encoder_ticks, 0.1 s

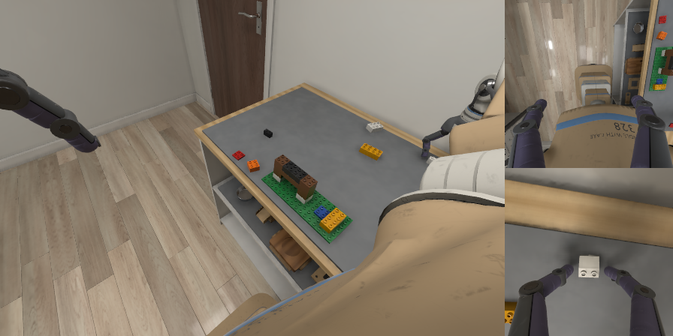R joints 133 79 114 34 47 55 -50, 93 -807 33, 0 0 -100, -99 -11 0, 47, tips 0 -32 146, 0 31 146. L joints 170 -6 -120 83 -60 81 -91, 279 51 399, 0 0 -100, 0 -100 0, 126, tips 0 75 146, 0 -74 147. Torso joints 442. Base. Head -38 48. Camera 86 -53 510, 53 -41 -74, -62 -79 0
3563,2945,3347,2432,2583,2668,1481,47,0,-32,146,0,31,146,3979,1978,677,2989,1362,2973,1017,126,0,75,146,0,-74,147,442,0,0,2048,1616,2593

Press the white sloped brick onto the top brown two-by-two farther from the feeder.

3563,2945,3347,2432,2583,2669,1480,38,0,-26,146,0,27,147,3979,1978,677,2989,1362,2973,1017,126,0,75,146,0,-74,147,442,0,0,2048,1616,2593
